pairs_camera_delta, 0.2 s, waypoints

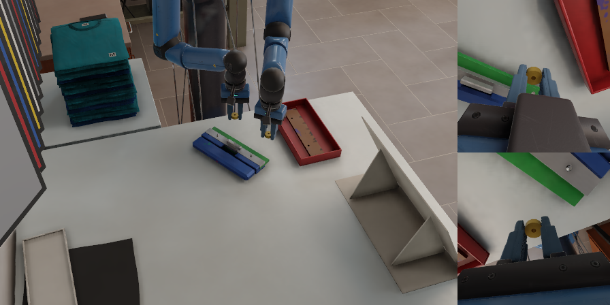R 21 -132 1722, 0 71 71, -100 1 -1, 25. L 134 -63 1652, 0 71 70, 92 28 -28, 23. Camera 1186, 0 -71 -70

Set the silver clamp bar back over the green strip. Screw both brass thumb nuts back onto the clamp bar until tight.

R: position x=-17 y=+13 z=-14 rotation rx=-0.5 ry=+0.1 rz=+0.1 grip=-11 | L: position x=-18 y=+14 z=-14 rotation rx=+0.4 ry=+0.4 rz=-0.2 grip=-9
